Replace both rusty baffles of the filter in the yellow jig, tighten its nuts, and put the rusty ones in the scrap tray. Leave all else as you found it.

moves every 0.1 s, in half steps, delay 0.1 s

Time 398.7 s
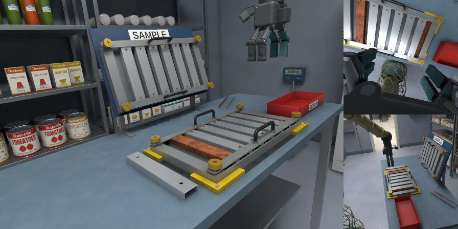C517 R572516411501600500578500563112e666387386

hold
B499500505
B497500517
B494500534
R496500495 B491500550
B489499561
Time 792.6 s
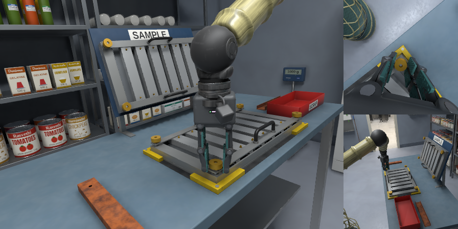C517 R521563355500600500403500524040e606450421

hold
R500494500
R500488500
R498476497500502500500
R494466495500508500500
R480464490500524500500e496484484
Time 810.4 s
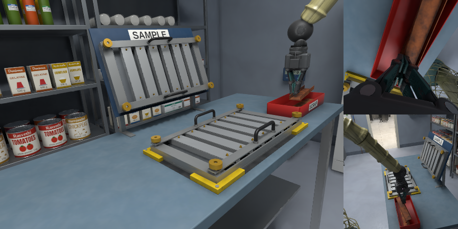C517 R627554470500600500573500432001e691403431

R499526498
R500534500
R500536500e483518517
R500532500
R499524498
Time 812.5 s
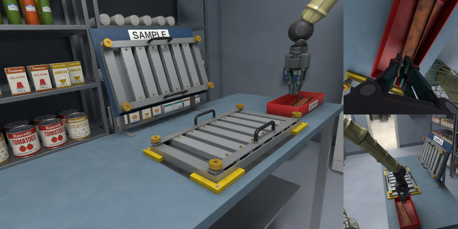C517 R627549470499600500573501432006e696399427

R500408497500500497540e546472462
R499416498500500497540
R498434501500500500540
R500454500500500500540
R499476498499500498528
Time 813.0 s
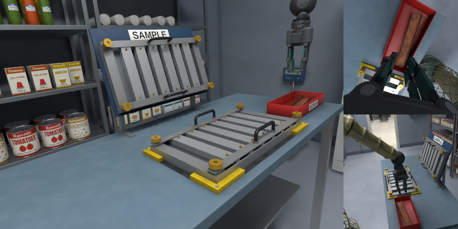C517 R627528470500600501573501432047e705393419

R499490498
hold
R500500500
hold
hold
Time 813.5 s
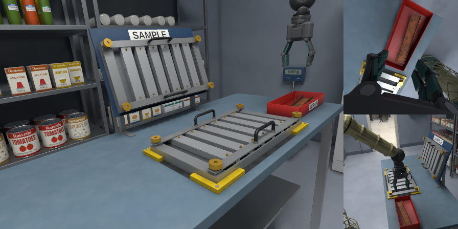C517 R627526470500600500573500432071e705393418

hold
hold
hold
hold
hold
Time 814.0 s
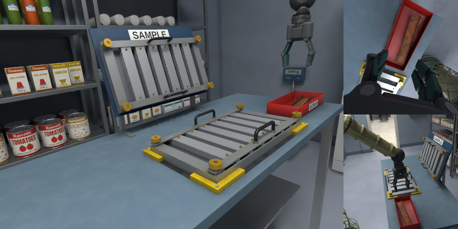C517 R627526470500600500573500432071e705393418

done
